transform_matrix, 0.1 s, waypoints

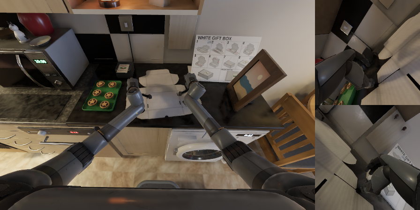R 757 -204 31, 52 -15 -84, 86 12 50, 41, tips 17 19 124, 26 76 125, 6 76 124, -13 40 67. L 702 173 31, 46 28 -85, -86 -12 -50, 41, tips 17 -19 124, 26 -76 125, 6 -76 125, -13 -40 67. Base. Head 1 52. Camera 122 1 590, 61 1 -79, 1 -100 0
right matrix: -0.024 0.855 0.518 0.757 0.982 0.118 -0.149 -0.204 -0.189 0.505 -0.842 0.031; gripper: 0.041; thumb: 0.017 0.019 0.124; index: 0.026 0.076 0.125; middle: 0.006 0.076 0.124; ring: -0.013 0.040 0.067
left matrix: 0.242 -0.856 0.457 0.702 -0.953 -0.122 0.277 0.173 -0.181 -0.503 -0.845 0.031; gripper: 0.041; thumb: 0.017 -0.019 0.124; index: 0.026 -0.076 0.125; middle: 0.006 -0.076 0.125; ring: -0.013 -0.040 0.067
base: 0.000 0.000 0.000
head: 0.014 0.914

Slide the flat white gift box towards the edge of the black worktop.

right matrix: -0.024 0.856 0.517 0.747 0.982 0.117 -0.148 -0.199 -0.187 0.504 -0.843 0.027; gripper: 0.047; thumb: 0.018 0.013 0.124; ring: -0.013 0.040 0.065
left matrix: 0.235 -0.859 0.456 0.696 -0.955 -0.117 0.272 0.165 -0.180 -0.499 -0.848 0.026; gripper: 0.049; thumb: 0.019 -0.010 0.125; ring: -0.013 -0.040 0.066
head: 0.020 0.906
